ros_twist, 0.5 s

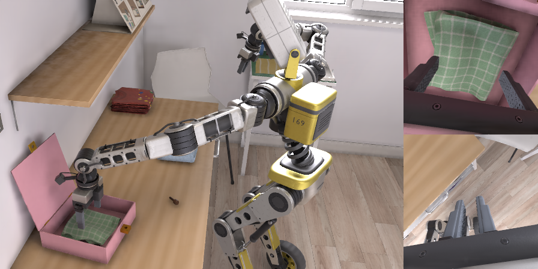R 394 -248 251, 30 2 -95, 6 -100 0, 18. L 311 708 57, 1 3 -100, 40 -92 -2, 96. Base. Camera -556 1301 1002, 51 -68 -53, -78 -63 6

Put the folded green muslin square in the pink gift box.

right_twist: {linear: {x: 0.000, y: 0.000, z: 0.000}, angular: {x: 0.00, y: 0.00, z: 0.00}}
right_gripper: {position: 0.018}
left_twist: {linear: {x: 0.008, y: -0.034, z: -0.009}, angular: {x: 0.01, y: 0.00, z: 0.00}}
left_gripper: {position: 0.096}
cmd_vel: {linear: {x: 0.000, y: 0.000}, angular: {z: 0.000}}
